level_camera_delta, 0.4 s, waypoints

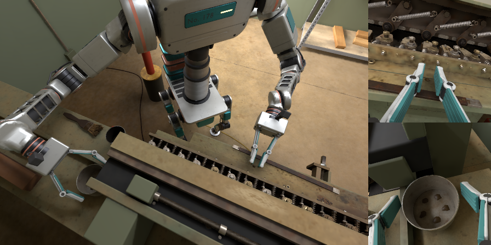R -324 609 130, 69 64 -34, -45 0 -90, 116. L 233 639 197, -45 15 -88, -89 0 46, 21. Camera 662, -3 87 49, 100 4 0

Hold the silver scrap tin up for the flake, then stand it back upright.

R501503500 L500511498
